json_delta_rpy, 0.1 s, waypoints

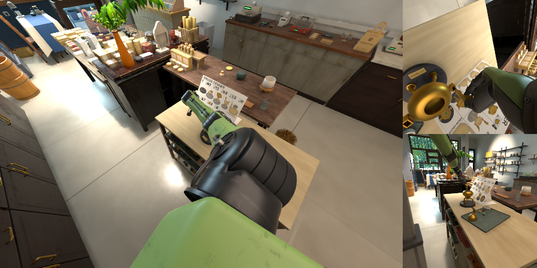R 420 -646 207, -62 -49 -61, 78 -32 -54, 2, tips 14 37 124, 24 54 126, 5 54 125, -10 43 56. Base. Head -58 54. Camera 90 -63 872, 31 -50 -81, -85 -53 0

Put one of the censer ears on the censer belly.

{"arm": {"position": {"x": -0.2, "y": -1.2, "z": -5.3}, "rotation": {"roll": -0.7, "pitch": 0.0, "yaw": 0.5}, "grip": 0.00, "thumb": {"thumb_x": 1.4, "thumb_y": 20.9, "thumb_z": -8.8}, "index": {"index_x": -3.0, "index_y": -12.1, "index_z": -5.0}, "middle": {"middle_x": 0.3, "middle_y": -10.3, "middle_z": -5.1}, "ring": {"ring_x": 0.0, "ring_y": -0.8, "ring_z": -0.4}}, "head": {"pan": 0.2, "tilt": 0.0}}
